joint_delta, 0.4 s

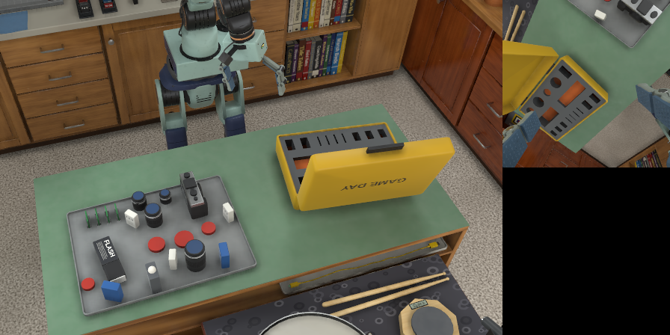R joints 1 22 -4 67 14 86 34, 571 25 1288, 8 20 -98, -62 -76 -21, 138. Torso joints 431. Base. Camera 1698 -393 2294, -63 23 -74, 32 95 2

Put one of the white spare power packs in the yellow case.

R576548453448528508550501
